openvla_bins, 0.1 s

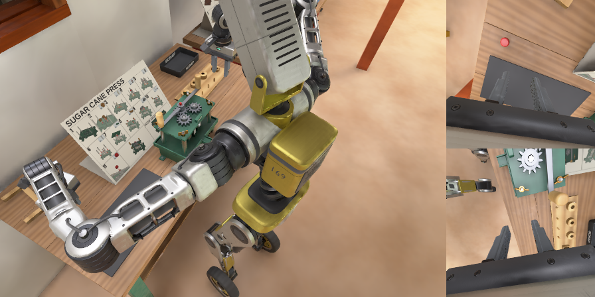R -11 -291 1067, -6 61 79, -88 -40 25, 39. L -470 185 885, -5 61 79, 33 -74 59, 38. Base. Camera 975, 5 -61 -79

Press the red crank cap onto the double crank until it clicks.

144 121 135 128 128 128 89 118 141 134 127 133 136 89 128 128 128
